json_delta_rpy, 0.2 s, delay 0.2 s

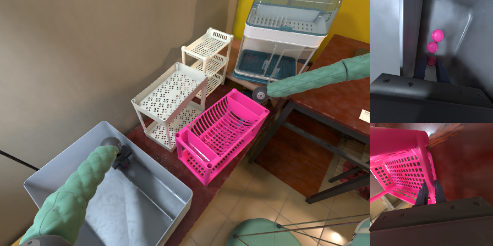R 693 -173 61, -11 55 -83, 17 -81 -56, 16. L 828 500 32, 0 0 -100, 36 -93 0, 24. Base. Camera 350 377 904, 51 -27 -82, -51 -86 -3

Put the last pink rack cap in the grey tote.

{"right": {"grip": 0.00}, "left": {"grip": 0.35}}
